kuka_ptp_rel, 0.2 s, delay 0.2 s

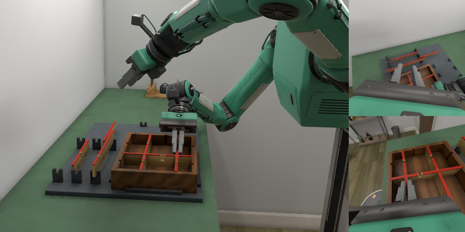R joints 28 21 -45 117 -118 74 -27, 453 55 73, 2 76 -65, 100 -3 -1, 6. L joints 126 46 -123 124 -116 40 64, 594 124 287, 63 -38 -68, -52 -86 0, 27. Torso joints 658. Base. Camera 476 1137 510, -1 -96 -29, -100 0 4

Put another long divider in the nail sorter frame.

R: PTP_REL {A1 -0.08, A2 0.10, A3 0.02, A4 0.10, A5 0.01, A6 -0.02, A7 -0.01}
R: GRIP(0.4)
